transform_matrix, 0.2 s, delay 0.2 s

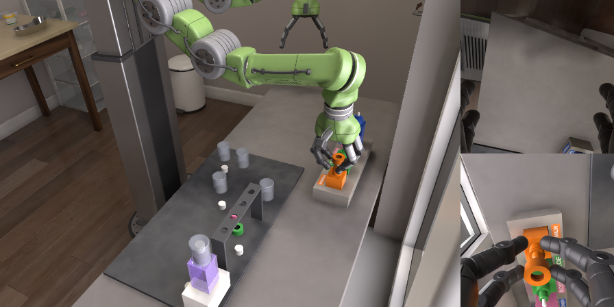R 614 -309 870, 4 13 -99, -96 27 0, 11, tips 18 -16 145, 18 11 143, -18 20 146, -18 -21 146. L 427 232 945, 3 -17 -99, 99 17 0, 126, tips 18 74 147, 18 -74 147, -18 -74 147, -18 74 147. Base. Camera 662 -1070 1453, -31 74 -59, 94 34 -6
right matrix: -0.269 -0.962 0.037 0.614 -0.953 0.272 0.135 -0.309 -0.139 0.001 -0.990 0.870; gripper: 0.011; thumb: 0.018 -0.016 0.145; index: 0.018 0.011 0.143; middle: -0.018 0.020 0.146; ring: -0.018 -0.021 0.146
left matrix: -0.170 0.985 0.031 0.427 0.971 0.172 -0.168 0.232 -0.171 0.001 -0.985 0.945; gripper: 0.126; thumb: 0.018 0.074 0.147; index: 0.018 -0.074 0.147; middle: -0.018 -0.074 0.147; ring: -0.018 0.074 0.147
base: 0.000 0.000 0.000

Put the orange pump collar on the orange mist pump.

right matrix: -0.269 -0.962 0.037 0.614 -0.953 0.272 0.134 -0.309 -0.139 0.001 -0.990 0.870; gripper: 0.000; thumb: 0.018 -0.008 0.141; index: 0.018 0.000 0.138; middle: -0.018 -0.002 0.138; ring: -0.018 0.002 0.138
left matrix: -0.170 0.985 0.031 0.427 0.971 0.173 -0.168 0.233 -0.171 0.001 -0.985 0.945
